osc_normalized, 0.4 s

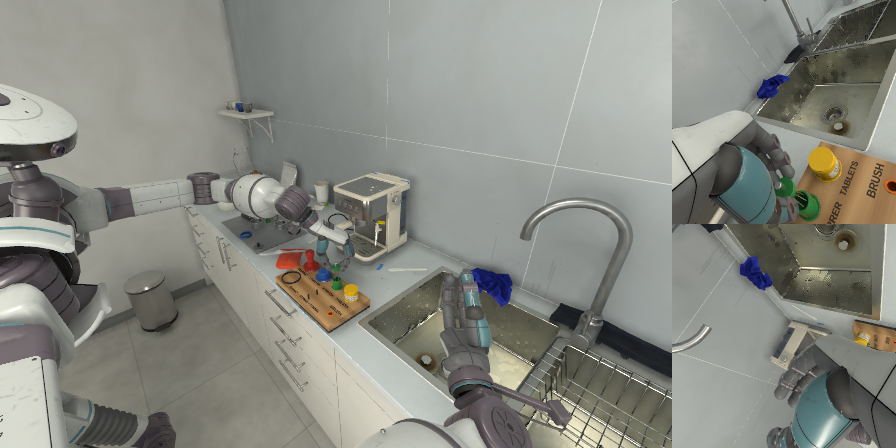R 682 -590 325, 52 48 70, 47 53 -71, 36, tips 21 30 153, 34 86 155, 9 86 155. L 718 -148 126, 0 1 -100, -82 57 0, 22, tips 21 -37 153, 34 -80 154, 9 -80 154. Base. Camera 217 -811 696, 55 71 -45, 77 -63 -5

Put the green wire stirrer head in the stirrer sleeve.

[0.000, 0.000, 0.000, 0.000, 0.000, 0.000, 0.40, 0.000, 0.000, 0.000, 0.000, 0.000, 0.000, 0.000, 0.000, 0.000, -0.002, 0.000, -0.151, 0.000, 0.000, 0.000, 0.87, 0.000, 0.000, 0.000, 0.000, 0.000, 0.000, 0.000, 0.000, 0.000, 0.000, 0.000, 0.000]
